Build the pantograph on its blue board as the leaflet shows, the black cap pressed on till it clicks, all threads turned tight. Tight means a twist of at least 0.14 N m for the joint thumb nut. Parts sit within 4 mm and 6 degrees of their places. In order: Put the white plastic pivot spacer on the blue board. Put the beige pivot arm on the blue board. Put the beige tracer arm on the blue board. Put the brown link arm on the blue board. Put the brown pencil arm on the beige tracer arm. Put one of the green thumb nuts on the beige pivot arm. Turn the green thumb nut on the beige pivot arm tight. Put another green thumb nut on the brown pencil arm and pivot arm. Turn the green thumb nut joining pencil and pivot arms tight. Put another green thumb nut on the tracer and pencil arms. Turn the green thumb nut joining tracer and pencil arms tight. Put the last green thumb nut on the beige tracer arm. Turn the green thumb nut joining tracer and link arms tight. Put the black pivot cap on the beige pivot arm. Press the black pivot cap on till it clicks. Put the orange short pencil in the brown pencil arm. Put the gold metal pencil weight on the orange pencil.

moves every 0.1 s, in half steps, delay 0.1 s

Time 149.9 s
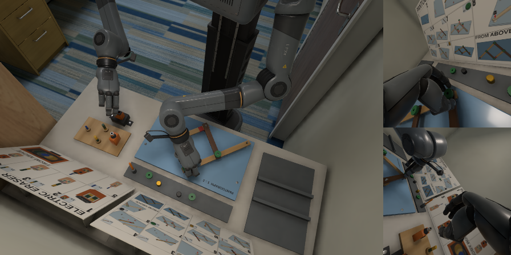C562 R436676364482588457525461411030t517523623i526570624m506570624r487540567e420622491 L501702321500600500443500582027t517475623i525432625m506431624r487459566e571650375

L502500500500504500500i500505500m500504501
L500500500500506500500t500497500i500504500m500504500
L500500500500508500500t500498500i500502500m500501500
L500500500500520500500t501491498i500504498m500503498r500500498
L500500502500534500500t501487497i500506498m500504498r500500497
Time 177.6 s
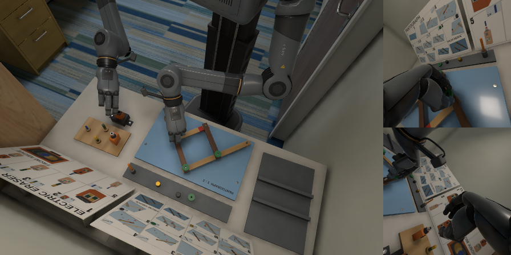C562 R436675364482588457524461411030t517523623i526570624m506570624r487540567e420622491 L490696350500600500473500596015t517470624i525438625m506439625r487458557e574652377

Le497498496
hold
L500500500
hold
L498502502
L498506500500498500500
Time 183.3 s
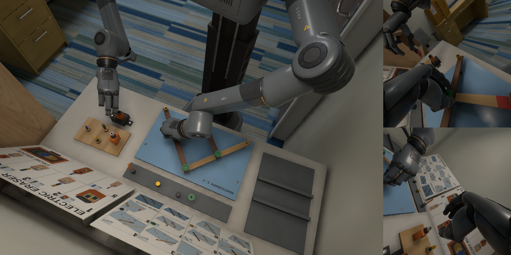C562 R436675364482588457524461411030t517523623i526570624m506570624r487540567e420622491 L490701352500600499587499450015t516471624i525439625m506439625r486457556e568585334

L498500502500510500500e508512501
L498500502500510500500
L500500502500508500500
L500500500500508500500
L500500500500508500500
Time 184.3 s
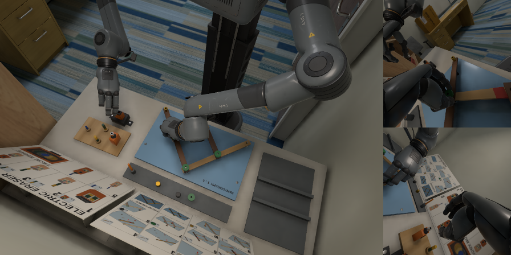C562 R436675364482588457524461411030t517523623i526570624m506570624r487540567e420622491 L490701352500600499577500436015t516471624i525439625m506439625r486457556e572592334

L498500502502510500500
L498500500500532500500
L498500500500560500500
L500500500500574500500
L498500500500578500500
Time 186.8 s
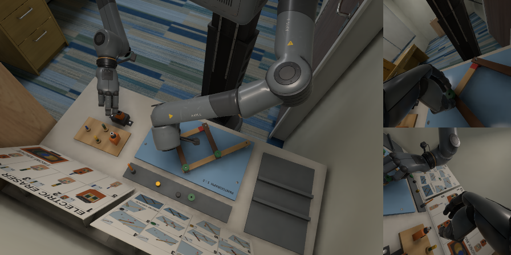C562 R436676364482588457524461411030t517523623i526570624m506570624r487540567e420622491 L490700352500600499514499401029t517477624i525431624m506432625r487458559e559602337

L500498500500402502500r500501505e568466492
L500500500500416500500r500500504
L500500500498426500500
L500500502498446502500e499450494
L500498502501464504500
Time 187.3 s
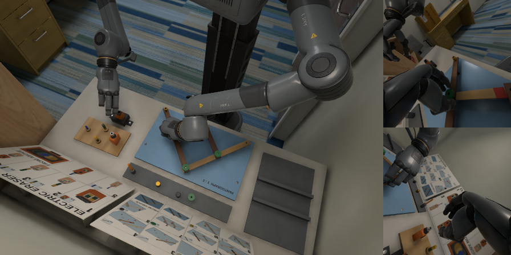C562 R436675364482588457524461411030t517523623i526570624m506570624r487540567e420622491 L490700351501600499582499442029t517477623i526431625m506430624r487459566e573592334

L500500502500472502500e510494500
L501500506502476500500
L503500506502476500500
L502500500500474502500
L502500498498472502500
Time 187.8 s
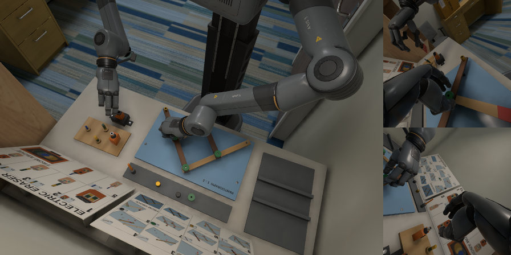C562 R436676364482588457524461411030t517523623i526570624m506570624r487540567e420622491 L490700352501600500594499465029t517477623i526431625m506430624r487459566e579594335

L500500498498472500500
L498500500498460500500
L498502500500440500500
L502502500500424500500
L500500500498410500500e535598571
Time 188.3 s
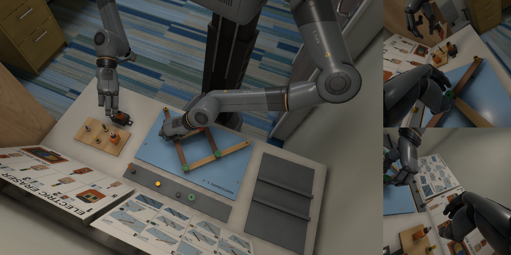C562 R436676364482588457524461411030t517523623i526570624m506570624r487540567e420622491 L490700351501600500600499506029t517477623i526431625m506430624r487459566e594612344

L498500500498396500500
L496500501498390500500e485602576
L498502500498388500500
L498504500496388499500e437588570
L498506502498388498500
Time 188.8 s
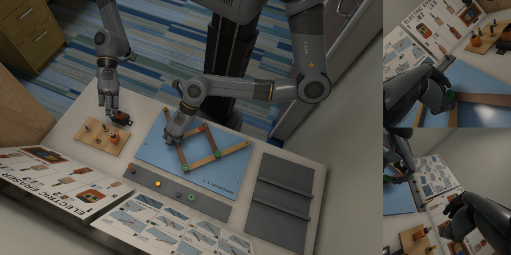C562 R436676364482588457524461411030t517523623i526570624m506570624r487540567e420622491 L491700351500600501550499587029t517477623i526431625m506430624r487459566e595638364

L496506503498388498500e405566571
L499508504500392498500
L497506505500426498500
hold
L498500502500496498500
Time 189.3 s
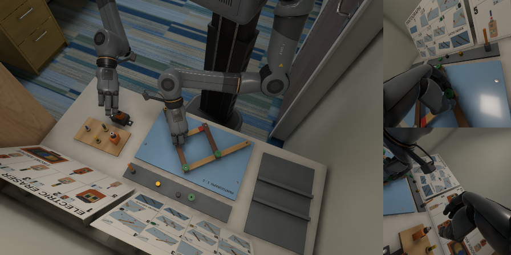C562 R435676364482588457524461411030t517523623i526570624m506570624r487540567e420622491 L491702351500600501467499594029t517477623i526431625m506430624r487459566e574654381

hold
Lt500499500i500502500m500501500
Lt500495500i500505500m500504500
L498500500500502498500i500505500m500504500
L500500500500504498500t500496500i499505500m500505500
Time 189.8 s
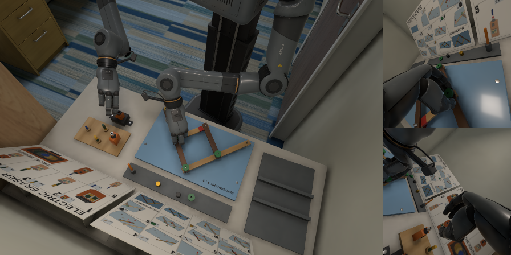C562 R436675364482588457524461411030t517523623i526570624m506570624r487540567e420622491 L491702351501600501467500594024t517474623i525434625m506433624r487459566e573654382

L500500500500504500500t500496500i500504500m500505500
L500500500500504502500t499500500i500502500m500501500
L500500500500508500500t500493498i500504498m500501499r500500499
L500500502500518500500t501487496i499507497m500504498r500500497
L500500502500530500500t502484495i499508497m500506497e528486477
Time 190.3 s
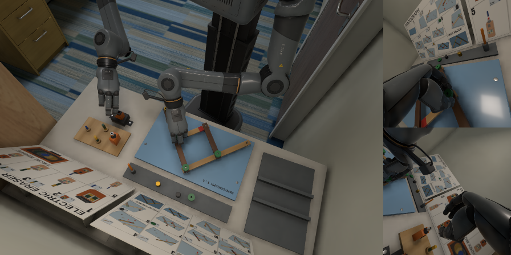C562 R436675364482588457524461411030t517523623i526570624m506570624r487540567e420622491 L491702351501600500473500596018t517471623i525436625m506437624r487459566e574653381

L500500500500550500500t502486496r500500497
L500500498500568500500i499509498m500506498r500500497
L502498500500578502500t501486496m500506498e566460450
L500498502502580502500t501483495i499510497m500507498r500500497
L500500502502580500500t501481494i499511497m500508497
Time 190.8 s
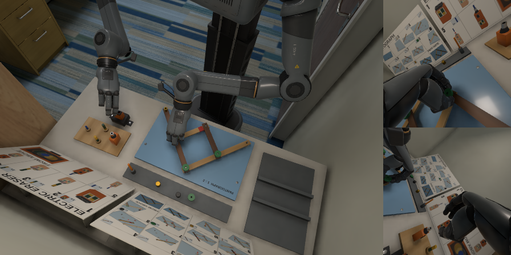C562 R436675364482588457524461411030t517523623i526570624m506570624r487540567e420622491 L491702351501600499529500596015t517469623i525437625m506438624r487459561e586647371

L500500500500580500500t502480493i499512496r500499497e550438447
L500500500500580502500m500509496
L500500500502580502500r500499498
L502500500502580502500
L500500500502580502500
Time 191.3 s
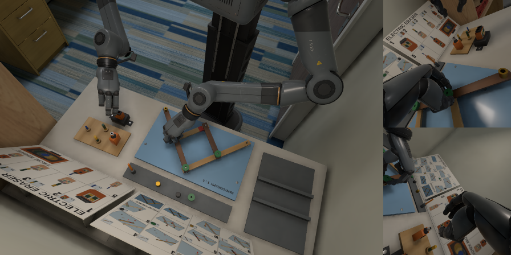C562 R436675364482588457524461411030t517523623i526570624m506570624r487540567e420622491 L491702351501600499586500550015t517469623i525437625m506438624r487458557e598631358

L500500500502580500500
L500500500502580500500e457402428
L500500498502572500500
L500500498502560500500t501481494i499511496m500508497r500499499e434408446
L498500502502552500500e422412457
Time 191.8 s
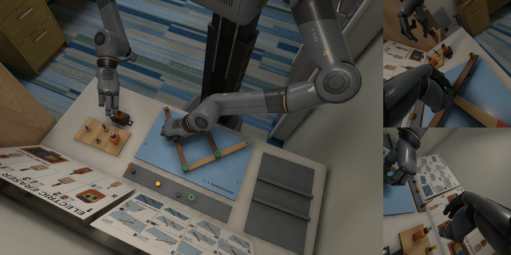C562 R436676364482588457524461411030t517523623i526570624m506570624r487540567e420622491 L490702351500600498598500482015t519469623i525436625m506439623r487458557e591608342

L500500502500488500500m500504498e514514508
Li499516495
Lt501480493i499512496m500502499
hold
Lt504482494m500506498
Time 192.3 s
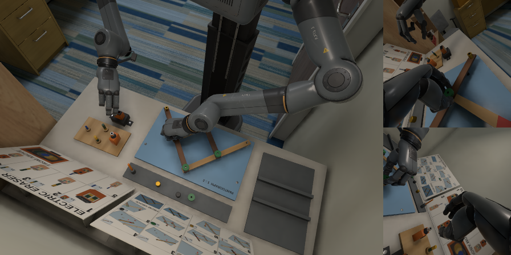C562 R436675364482588457524461411030t517523623i526570624m506570624r487540567e420622491 L490702351499600498598500482015t515469623i525436625m506439623r486457556e589606340

hold
L498500502500508498500
L498500502502520498500
L498502502504526499500t503484495i499511497m500504499
L498502502502526500500t504482494i499512496e441446478
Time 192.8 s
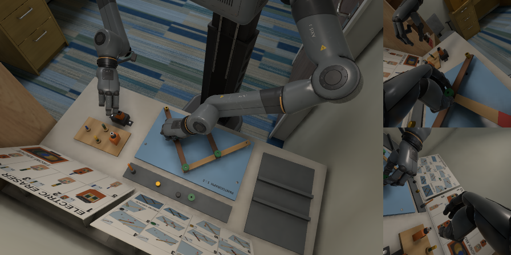C562 R436675364482588457524461411030t517523623i526570624m506570624r487540567e420622491 L490702351500600499596500472015t516469623i525436625m506439623r486457556e586602338

L497502507502528498500e434442481
L499502504500528498500t503482494
L500502498498526498500e438454492
L500502500498526498500
L499502506502526500500
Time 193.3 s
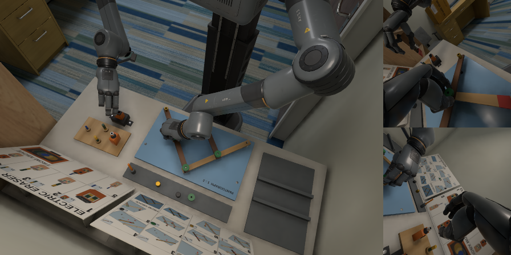C562 R436675364482588457524461411030t517523623i526570624m506570624r487540567e420622491 L490702351500600499586499450015t517469623i525437625m506440623r486457556e569587334

L501502504502526500500
L501502504502528500500
L499502504500530498500
L499502504500544498500
L499502504500564500500e470534505
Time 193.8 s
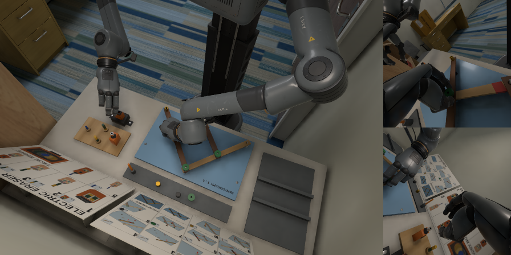C562 R436675364482588457524461411030t517523623i526570624m506570624r487540567e420622491 L490702352500600499570499429015t517470623i525437624m506440623r486457556e572595335

L500502502502574500500
L500502502502576498500
L500502502500576498500e443522510
L500502502500578498500
L500502502500578498500e433508513
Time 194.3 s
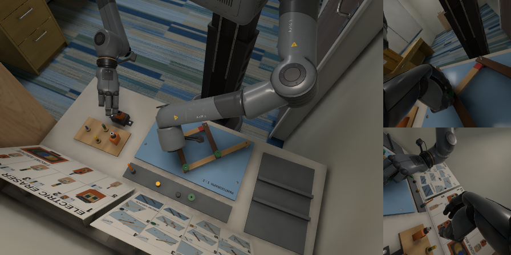C562 R436675364482588457524461411030t517523623i526570624m506570624r487540567e420622491 L490702352499600499509499400015t517469623i525437624m506440623r486457556e561602336

L500502500500576500500
L500502500500576500500
L500502500498572498500
L500502500498548498500
hold
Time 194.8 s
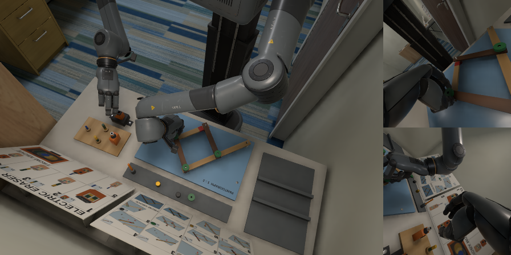C562 R436675364482588457524461411030t517523623i526570624m506570624r487540567e420622491 L489702352499600500445499417015t517469623i525436625m506440623r486457556e546604340

hold
L504502497t503485496i499510497m500503499
L504500497500496498500t501494499i500504499m500501500e498494498
L504500497500490498500t500501500i500499500m500499500
L502498500500484500500m500498500
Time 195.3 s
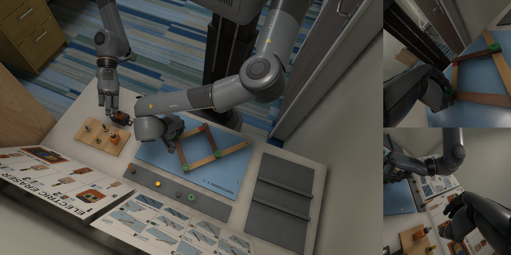C562 R436676364482588457524461411030t517523623i526570624m506570624r487540567e420622491 L490702352500600500444500417016t517471623i525436625m506440623r486457556e545604341

L502494500500464500500t500501500i500498500m500498500
L502490500500442500500t500501500i500497500m500497500
L502492500500416500500t500503499i500496500m500496500e562488481
L502496500500398500500t501503499e578480481
L500498500498390502500
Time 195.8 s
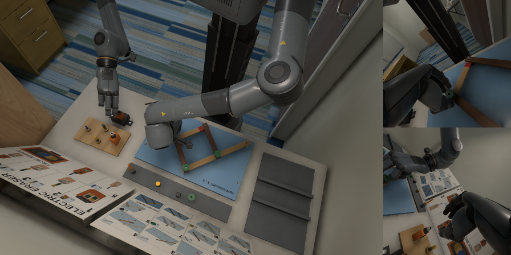C562 R436675364482588457524461411030t517523623i526570624m506570624r487540567e420622491 L490700352500600499493499400024t516474623i525432625m506435623r486457556e554603338

L500498502500390502500t500501500m500497500r500501504
L500498502500402502500t500500501m500497501r500503506e568468492
L500500500500414502500t500500501r500503507
L500500498500426502500r500501506e515448493
L500498500500446502500m500499500r500500504
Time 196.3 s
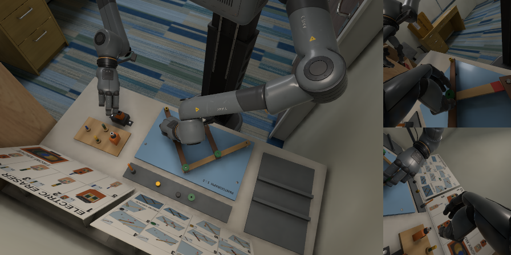C562 R436675364482588457524461411030t517523623i526570624m506570624r487540567e420622491 L490700351501600499575499433028t517476623i526431625m506431624r487460563e572595335

L500498498498466502500r500500503e487462496
L500500500500474500500e504490499
L501500504502476500500r500500501
L501500506502476502500
L500500502500476502500
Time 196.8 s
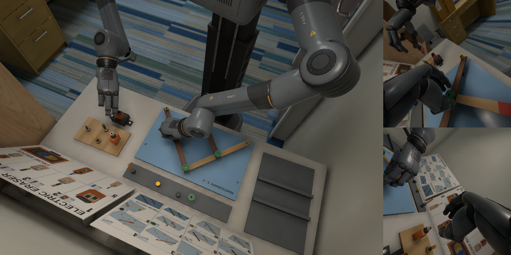C562 R436676364482588457524461411030t517523623i526570624m506570624r487540567e420622491 L490700352501600500591499459028t517476624i526431625m506431624r487460567e574589334

L502500498498476500500
L500500498498476500500
L498500500498470502500
L498500502500452500500
L500502500500432500500
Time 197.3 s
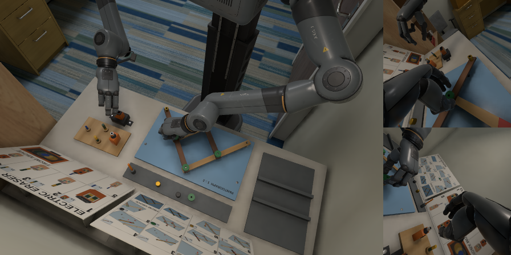C562 R436676364482588457524461411030t517523623i526570624m506570624r487540567e420622491 L490700352501600500599499485028t517476624i526431625m506431624r487460567e589604339

L502500500498420500500
L502500500498406500500e527598573
L498500500498392500500
L496500501498388500500e474598573
L496502501498388500500
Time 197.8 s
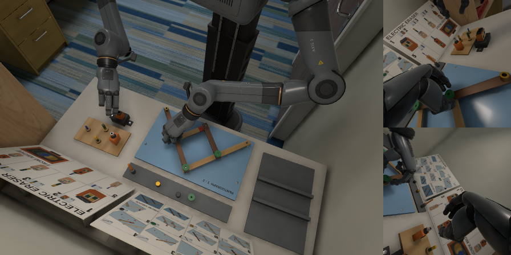C562 R436675364482588457524461411030t517523623i526570624m506570624r487540567e420622491 L491700351501600501576499565028t517476624i526431625m506431624r487460567e598630357

L498506500498388498500e429584569
L498508502498388498500
L496508503498388498500e400560570
L497508505500402498500e407542559
L497504505499444496500
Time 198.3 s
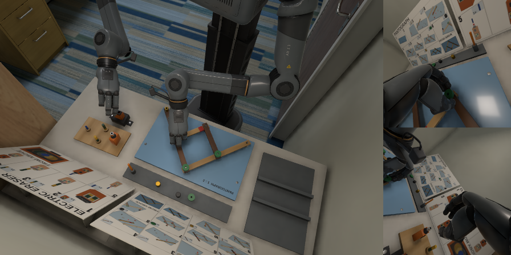C562 R436675364482588457524461411030t517523623i526570624m506570624r487540567e420622491 L491702351499600501482499598028t517476624i526431625m506431624r487460567e580651376

hold
hold
L500500502500502500500t500499500i500501500
L500498502500504500500t500495500i500505500m500504500
L498498500500504500500
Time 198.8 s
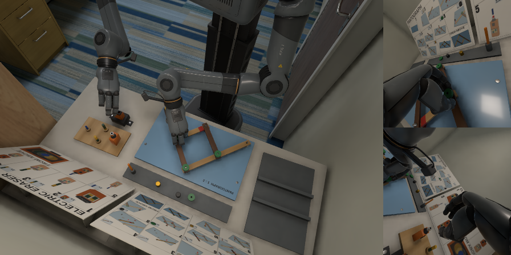C562 R436675364482588457524461411030t517523623i526570624m506570624r487540567e420622491 L491702351500600501467500594027t517475624i525431625m506431624r487460567e573653380

L498500500500504500500t500495500i500505500m500504500
L500500500500506500500t500496500i500504500m500504500
L500500500500510500500t500497499i500502499m500501500
L500500500500520500500t501491497i500505498m500503498r500499498
L500500500500534500500t501485495i499507497m500505497r500500497
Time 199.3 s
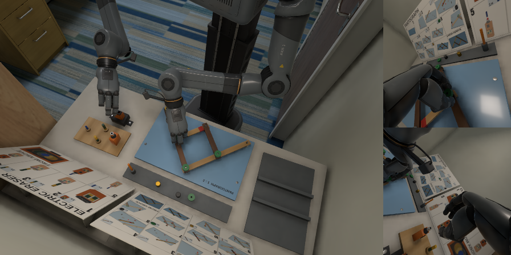C562 R436675364482588457524461411030t517523623i526570624m506570624r487540567e420622491 L491702351501600500474500597019t517471624i525436625m506436624r487460567e574653379

L500500500500552500500t501485496i499508498r500500497
L500500502500566500500i499509498m500505498r500500497e560468457
L502500500500572502500t501485495m500506498r500500497
L502500500502574502500t502482494i499511497m500507498r500500497
L500498500502574500500t502480493m500508497r500500497e552448450
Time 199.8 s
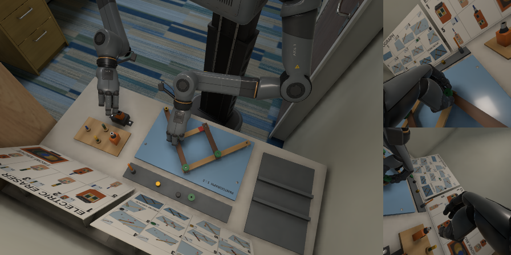C562 R436675364482588457524461411030t517523623i526570624m506570624r487540567e420622491 L491702351501600500528500596016t517469623i525436625m506436624r487460562e586646371

L500500500500574500500t502480493i499512496m500509497
L500500500500576502500r500499497
L500498500502576502500
L500500498502574500500e516432449
L498500500502574500500t502479493r500499499
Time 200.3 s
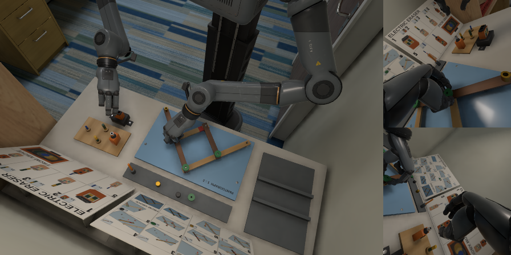C562 R436675364482588457524461411030t517523623i526570624m506570624r487540567e420622491 L491702351501600499584500555016t517469623i525436625m506437624r487459557e598632359

L500500500502574502500
L500500500502574502500
L500500500502572500500
L498500498502568500500
L498500498502548500500
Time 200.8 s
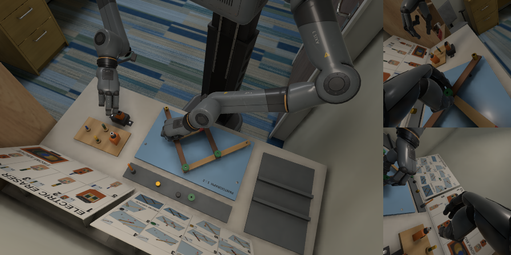C562 R436675364482588457524461411030t517523623i526570624m506570624r487540567e420622491 L490702352500600499599499489016t517469623i525436625m506438624r487458557e593612344

L500500500502524500500t502480493i499513496m500505498r500499500
L500498502500498500500
hold
hold
hold
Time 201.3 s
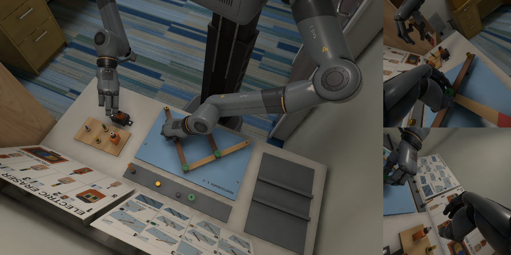C562 R436675364482588457524461411030t517523623i526570624m506570624r487540567e420622491 L490702351500600499597500478015t517469623i525434625m506439623r486457557e588604339

hold
L498500502
Lt501489497i499508498m500502499
L499500504500498500500t500499500i500501500m500501500
L499500504502494500500t500501500i500499500m500499500
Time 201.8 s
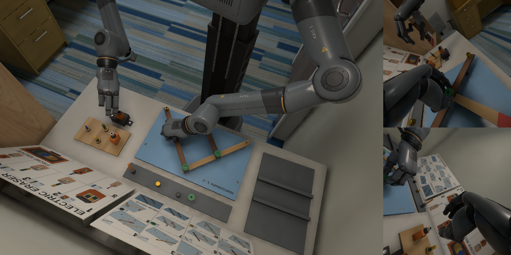C562 R436675364482588457524461411030t517523623i526570624m506570624r487540567e420622491 L490702351500600499598500478016t517469623i525434625m506439623r486457557e588604339

L498498502502490500500t500501500i500498500m500498500
L498496502500478498500t500501500i500497500m500498500
L498492502500456498500t500502500i500497500m500497500
L498492502500434500500t501503499i500496500m500496500
L500494500498416500500m500497500
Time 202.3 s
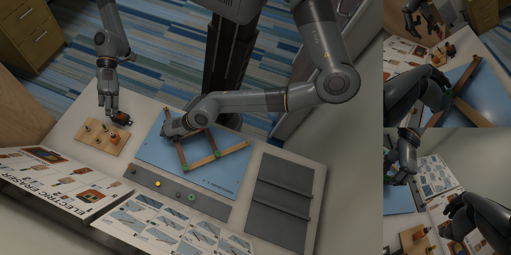C562 R436676364482588457524461411030t517523623i526570624m506570624r487540567e420622491 L490701352501600500600499503023t517473624i525431625m506436623r486457557e593612344

L500496498498406500500m500498500r500500501e520594570
L499498496498402500500t500501501i500500499m500498501r500501505
L497498496496400501500i500501500e475584565
L500500498496400499500t499501501i500501500m500498501r500501505
L500502498498402498500r500501504
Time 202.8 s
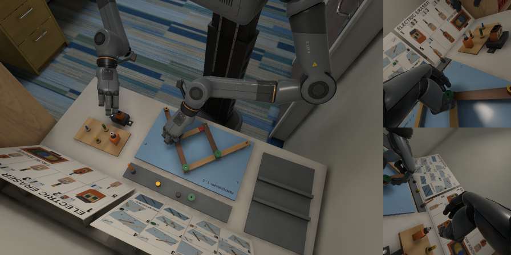C562 R436675364482588457524461411030t517523623i526570624m506570624r487540567e420622491 L490700351500600501562499579028t518475624i526429625m506432624r487458561e596635361

L500504500498402500500r500501504e429566561
L500506500498402498500r500501503
L500508498498402498500
L500506500498420498500e425530549
L500502502498458498500
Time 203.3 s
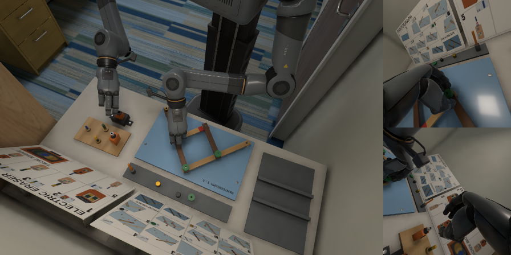C562 R436675364482588457524461411030t517523623i526570624m506570624r487540567e420622491 L491702351499600501478499597029t517476624i526430625m506431625r487459566e578652378

hold
hold
hold
L502500498t500494500i499506500m500505500
L502500498500502498500
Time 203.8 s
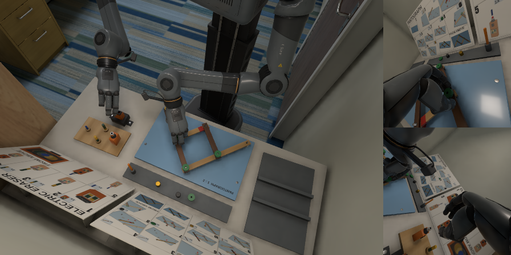C562 R436675364482588457524461411030t517523623i526570624m506570624r487540567e420622491 L491702351500600500467500594029t517476624i526430625m506431625r487460566e573653381

L502500498500504498500t500494500i499506500m500505500
L500500498500504500500t500496499i500503499m500502499
L500500500500506500500t501487496i499507498m500505498r500500498
L500500500500510500500t502479493i499510497m500509496r500500497
L500500500500520500500t502478492i499511496m500510496
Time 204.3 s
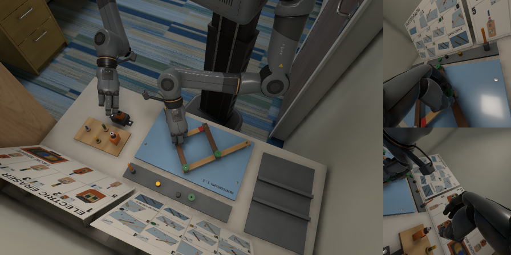C562 R436675364482588457524461411030t517523623i526570624m506570624r487540567e420622491 L491702351501600500471500596016t517469623i525436625m506436624r487459565e573653381

L502500500500534500500i499512496m500511496r500500497
L502498500500554500500t502479493r500500497
L500500500500570500500e563466453
L500500500500578502500m500510496r500500497
L500500500502580502500t502481493i499510497m500509496
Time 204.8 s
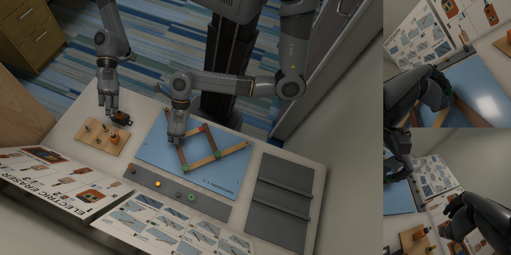C562 R436675364482588457524461411030t517523623i526570624m506570624r487540567e420622491 L491702351501600499517500598015t517469623i525437624m506437624r487459561e584649374

L500500500502580500500t502482494r500499497e554444448
L500500500500580500500t502483495i499509498m500508497
L500500500502580502500m500507497
L500500500502580502500t502484495r500499499e525430447
L500500500502580502500t502485495i499508497
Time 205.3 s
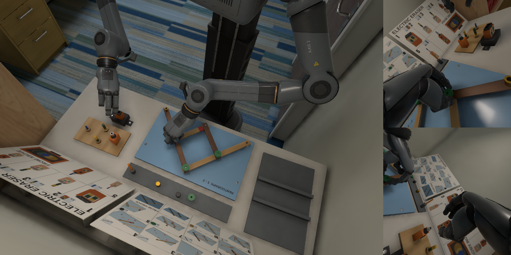C562 R436675364482588457524461411030t517523623i526570624m506570624r487540567e420622491 L491702351501600499580500560015t517469623i525437625m506437624r487458557e597634360

L500500500502580500500t502486496i499507498m500506498r500499499
L500500500502580500500t501487496m500505498
L500500500502578500500
L500500498502568502500
L500500498502558502500
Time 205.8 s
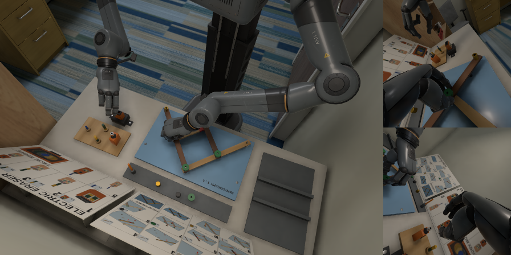C562 R436675364482588457524461411030t517523623i526570624m506570624r487540567e420622491 L490702351500600499600500491016t517469623i525437625m506437624r486457556e594613344

L500500500502550500500e419408455
L500500502500488500500e516522511
Lt500486496i499511496m500501500
Li499508497m500502499
hold
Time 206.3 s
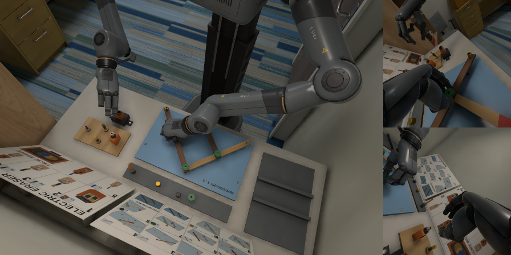C562 R436676364482588457524461411030t517523623i526570624m506570624r487540567e420622491 L490702351499600499598501480015t515469623i525436625m506439623r486457556e589605340

Lt504488497i499510497m500505498
Lt503492498i499507498m500504499
L499500504502498498500t501497500i500502500m500501500
L499500504502494498500t500500499i500499500m500499500
L499500504502490500500t500500499i500498500m500498500
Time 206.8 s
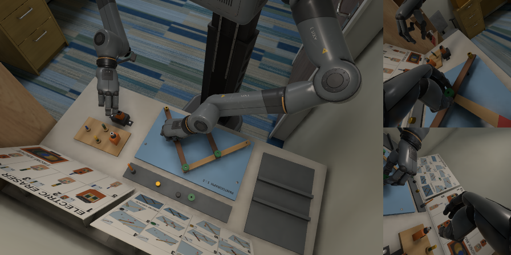C562 R436676364482588457524461411030t517523623i526570624m506570624r487540567e420622491 L490702351500600499598500481016t514470623i525436625m506439623r486457556e589606340

L499498504502482500500t500501500i500497500m500497500
L498494502500462500500t501501500i500496500m500497500
L498492502500440498500t501504500i500495500m500495500r500501502
L500492500500420500500t503504500i500497500m500495501r500501505
L500494498498408500500i500499500r500501505e524592571
